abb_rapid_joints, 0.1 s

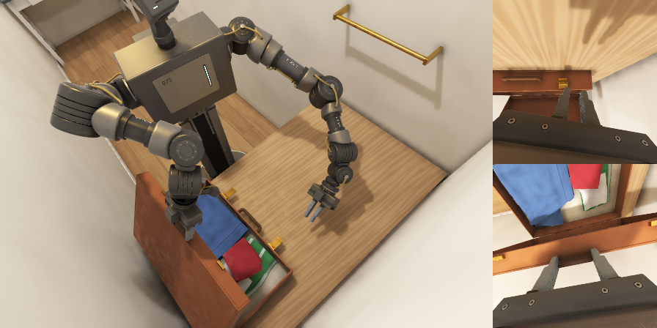R joints 132 3 -138 90 -74 31 -124, 573 -239 1198, 9 -43 -90, 98 20 0, 60. L joints 63 31 -85 57 -30 30 30, 673 159 893, 27 -81 -52, 96 17 23, 19. Torso joints 815. Base. Camera 902 -93 1927, -48 14 -87, 49 86 -14
T_ROB_R: MoveAbsJ [131.9,3.4,-137.8,89.7,-74.5,30.8,-123.9], vmax, fine, tool0;
T_ROB_R: g_MoveTo 60.0;
T_ROB_L: MoveAbsJ [62.6,31.4,-84.5,56.9,-30.0,30.4,30.5], vmax, fine, tool0;
T_ROB_L: g_MoveTo 19.1;
Set_torso [815.5];
Set_base [0.0,0.0,0.0];

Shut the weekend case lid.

T_ROB_R: MoveAbsJ [130.2,1.5,-135.6,89.7,-74.2,31.0,-120.3], vmax, fine, tool0;
T_ROB_R: g_MoveTo 54.0;
T_ROB_L: MoveAbsJ [62.6,31.4,-84.5,56.7,-30.0,30.6,30.4], vmax, fine, tool0;
